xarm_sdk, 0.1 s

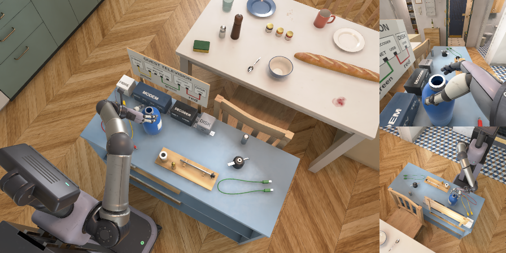R 561 11 177, 74 -20 -64, -26 -97 1, 72, tips 13 -4 105, 20 81 106, 6 81 105, -8 34 55. Base. Camera 94 -430 1352, 38 19 -91, 47 -88 1
arm.set_servo_cartesian([560.9, 11.0, 176.8, 179.3, -49.9, -14.4])
arm.set_gripper_position(763)
arm.move_thumb(12.9, -3.6, 104.7)
arm.move_index(19.8, 81.4, 105.6)
arm.move_middle(5.6, 81.5, 105.4)
arm.move_ring(-8.4, 33.6, 55.1)
base.move(0.0, 0.0, 0.0)

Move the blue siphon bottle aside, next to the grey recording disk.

arm.set_servo_cartesian([561.6, 10.9, 175.0, 179.4, -50.0, -14.3])
arm.set_gripper_position(746)
arm.move_thumb(12.9, -2.0, 104.8)
arm.move_index(19.8, 79.9, 105.6)
arm.move_middle(5.6, 79.6, 105.4)
arm.move_ring(-8.5, 33.6, 55.2)
base.move(-0.1, -0.1, 0.0)
